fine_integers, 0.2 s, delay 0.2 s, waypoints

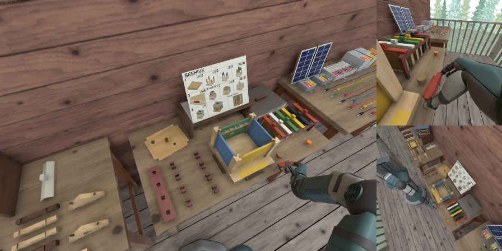R 567 395 70, 5 61 -79, 100 -8 0, 54, tips 16 -1 125, 15 93 126, 6 44 68. Base. Head 70 53. Camera -35 243 873, 21 57 -79, 94 -35 0
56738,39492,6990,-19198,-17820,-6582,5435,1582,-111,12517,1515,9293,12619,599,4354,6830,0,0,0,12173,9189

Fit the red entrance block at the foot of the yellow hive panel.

56865,39543,6938,-19162,-17831,-6599,3990,1564,990,12627,1519,8079,12725,597,4355,6820,-7110,74,-208,12163,9189
